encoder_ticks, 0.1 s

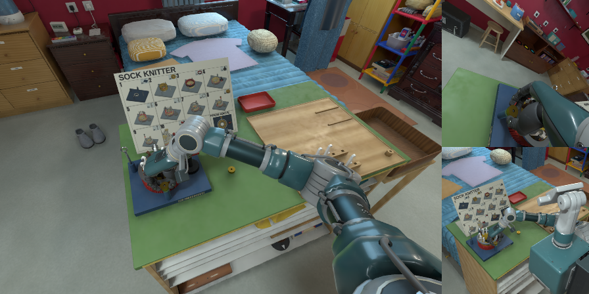R joints 50 33 -58 99 69 -65 -19, 520 7 98, 1 0 -100, 34 94 0, 19, tips 16 27 124, 24 62 126, 6 61 125, -10 40 65, -21 39 58. Torso joints 707. Base. Head -20 47. Camera 129 -30 648, 64 -23 -73, -34 -94 0
2616,2426,1384,3172,2831,1308,1836,19,16,27,124,24,62,126,6,61,125,-10,40,65,-21,39,58,707,0,0,2048,1821,2583

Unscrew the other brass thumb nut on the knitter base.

2667,2375,1375,3033,3038,1197,1441,4,16,43,120,22,52,123,5,52,122,-10,40,62,-20,39,56,707,0,0,2048,1820,2583
